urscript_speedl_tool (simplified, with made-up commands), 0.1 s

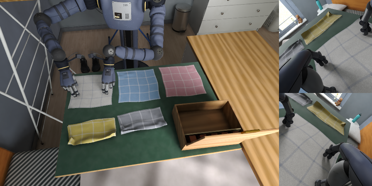R -382 784 580, 11 99 0, 25 -2 -97, 65, tips 15 7 124, 24 86 126, 6 87 125, -10 40 66, -21 39 59. L -203 784 599, -11 99 -2, -1 2 100, 65, tips 15 -7 124, 24 -85 125, 6 -87 125, -10 -40 66, -21 -39 59. Base. Camera 799, 0 82 58, 100 0 0

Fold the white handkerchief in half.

right: speedl(in_tool([0.000, 0.000, 0.000, 0.00, 0.00, 0.00]), a=5)
right: rq_move(165)
right: set_thumb([0.001, 0.042, -0.014])
right: set_index([0.002, -0.027, -0.005])
right: set_middle([0.002, -0.026, -0.009])
right: set_ring([0.000, 0.000, 0.000])
right: set_little([0.000, 0.000, 0.000])
left: speedl(in_tool([0.000, 0.000, 0.000, 0.00, 0.00, 0.00]), a=5)
left: rq_move(169)
left: set_thumb([0.001, -0.040, -0.005])
left: set_index([-0.005, 0.029, 0.000])
left: set_middle([0.000, 0.024, -0.001])
left: set_ring([0.000, 0.000, 0.000])
left: set_little([0.000, 0.000, 0.000])
set_base([0.000, 0.000, 0.00])
